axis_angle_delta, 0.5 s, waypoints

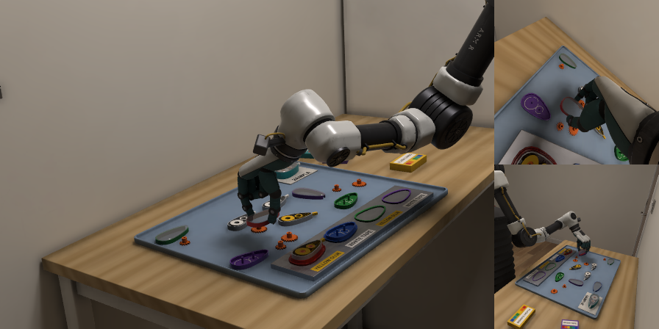R 404 -479 69, 0 0 -100, 18 -98 0, 21, tips 15 21 125, 15 71 126, 6 44 64, -10 42 57, -22 41 52. Base. Camera 1127 418 546, -58 -75 -31, -77 63 -8

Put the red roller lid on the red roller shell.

position: -0.3 10.3 -0.8; rotation: 0.73 0.64 0.22 0.3; gripper: 0.6; thumb: 0.0 0.9 -0.1; index: 0.1 -0.8 -0.2; middle: 0.0 0.0 0.0; ring: 0.0 -0.1 0.0; little: 0.0 0.0 0.0
base: 0.0 0.0 0.0
